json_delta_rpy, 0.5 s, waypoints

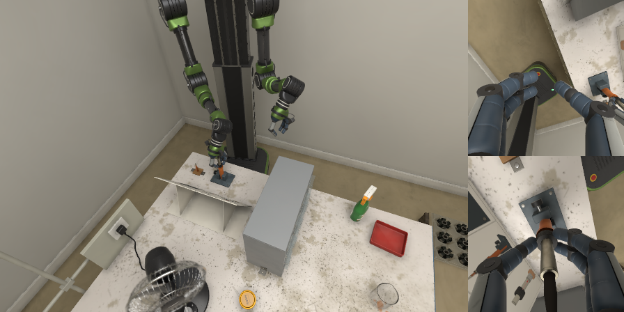R 539 41 916, -3 1 -100, -85 52 3, 20, tips 0 -19 145, 12 18 146, -12 18 146. L 430 341 1081, 0 0 -100, 72 -69 0, 23, tips 0 20 145, 12 -19 146, -12 -19 146. Base. Camera 1327 387 1915, -64 -21 -74, -21 97 -10

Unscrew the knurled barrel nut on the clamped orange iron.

{"right": {"position": {"x": 0.3, "y": -0.4, "z": 0.0}, "rotation": {"roll": -0.2, "pitch": -1.1, "yaw": 4.1}, "grip": 0.23, "thumb": {"thumb_x": 0.0, "thumb_y": -3.8, "thumb_z": 0.4}, "index": {"index_x": 0.0, "index_y": 5.5, "index_z": 0.3}, "middle": {"middle_x": 0.0, "middle_y": 5.5, "middle_z": 0.3}}, "left": {"position": {"x": -0.1, "y": 0.0, "z": 0.0}, "thumb": {"thumb_x": 0.0, "thumb_y": 0.6, "thumb_z": -0.3}, "index": {"index_x": 0.0, "index_y": -0.4, "index_z": 0.1}, "middle": {"middle_x": 0.0, "middle_y": -0.4, "middle_z": 0.1}}, "base": {"forward": -0.1, "left": 0.1, "turn_left": 0.0}}
